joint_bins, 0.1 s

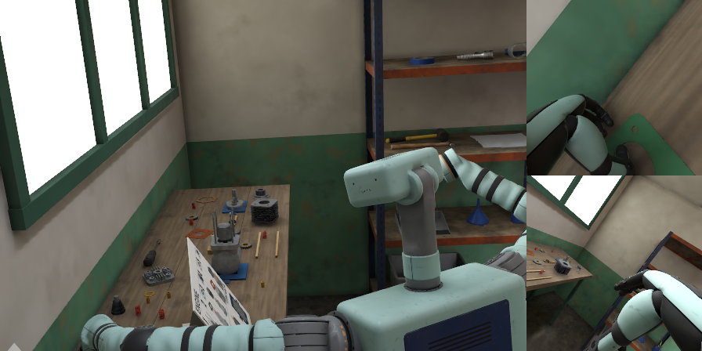R joints 61 85 -27 95 -141 64 -146, 627 -421 325, 52 7 -85, 83 -28 48, 81, tips 13 -10 103, 18 89 104, 3 90 105. L joints 67 69 -76 53 -134 61 -126, 603 584 -3, 0 0 -100, -57 -82 0, 19, tips 13 -17 90, 14 -61 91, 5 -36 62. Torso joints 228. Base. Camera -756 657 886, 88 -39 -28, -42 -90 -7

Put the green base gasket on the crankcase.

128 128 128 128 128 128 128 255 128 128 128 128 128 128 128 128 128 128 128 128 128 128 128 128 25 128 126 128 128 129 128 128 128 128 128 128 128 128
